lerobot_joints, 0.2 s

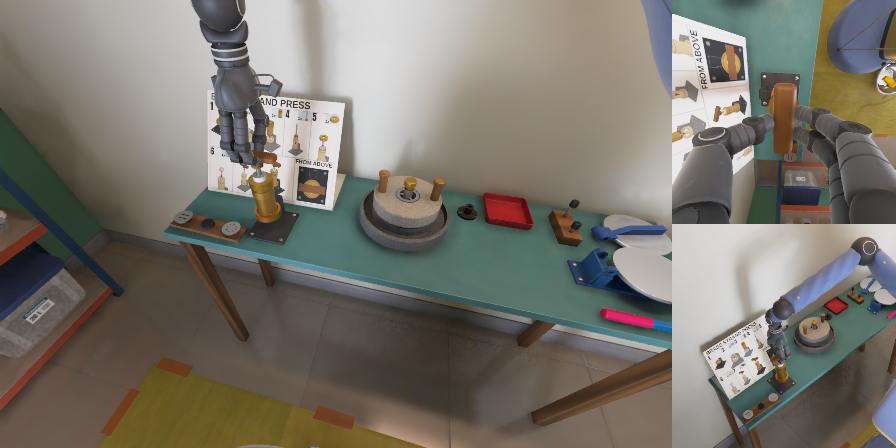R joints 129 -11 -106 87 -67 39 12, 638 330 246, 0 1 -100, -100 3 0, 21, tips 0 -23 175, 15 21 177, -15 21 177. Torso joints 524. Camera 150 21 571, 68 17 -71, 24 -97 0
{"j1.pos": 129.1, "j2.pos": -10.8, "j3.pos": -106.1, "j4.pos": 87.0, "j5.pos": -67.1, "j6.pos": 38.5, "j7.pos": 12.2, "grip.pos": 14, "thumb_x.pos": 0.0, "thumb_y.pos": -22.7, "thumb_z.pos": 175.4, "index_x.pos": 15.2, "index_y.pos": 20.8, "index_z.pos": 177.1, "middle_x.pos": -15.2, "middle_y.pos": 21.4, "middle_z.pos": 177.0, "t1.pos": 524.0}

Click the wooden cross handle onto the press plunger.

{"j1.pos": 129.4, "j2.pos": -10.8, "j3.pos": -105.9, "j4.pos": 87.0, "j5.pos": -67.4, "j6.pos": 38.8, "j7.pos": 12.1, "grip.pos": 4, "thumb_x.pos": 0.0, "thumb_y.pos": 4.1, "thumb_z.pos": 163.5, "index_x.pos": 15.2, "index_y.pos": -0.9, "index_z.pos": 168.8, "middle_x.pos": -15.2, "middle_y.pos": 1.1, "middle_z.pos": 169.1, "t1.pos": 523.6}
